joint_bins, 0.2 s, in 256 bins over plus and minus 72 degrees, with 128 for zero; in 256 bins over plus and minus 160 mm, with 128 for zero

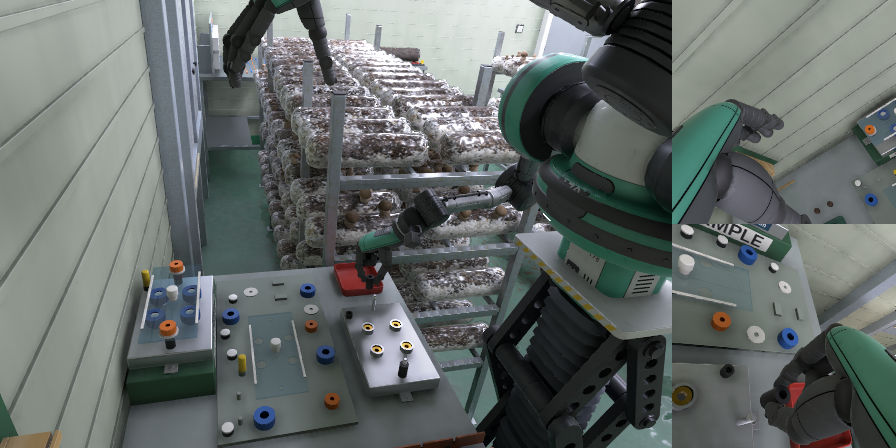R joints -30 29 -7 136 -10 -77 58, 306 -268 119, 2 1 -100, 86 -51 1, 5, tips 15 32 124, 16 59 125, 6 45 63, -10 42 56, -22 42 51. L joints 121 5 -86 61 -97 90 -124, 532 -50 606, 0 0 -100, -100 0 0, 96, tips 15 12 123, 21 -106 124, 4 -106 125, -13 -107 122, -28 -104 102. Torso joints 449. Base. Camera 604 525 720, -22 -85 -48, -97 22 6

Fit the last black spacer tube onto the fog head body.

124 129 127 130 126 129 130 0 128 128 128 128 128 128 128 128 128 128 128 128 128 128 128 128 128 128 127 128 128 128 255 128 128 128 128 128 128 128 128 128 128 128 128 128 128 128 127 128 128 128
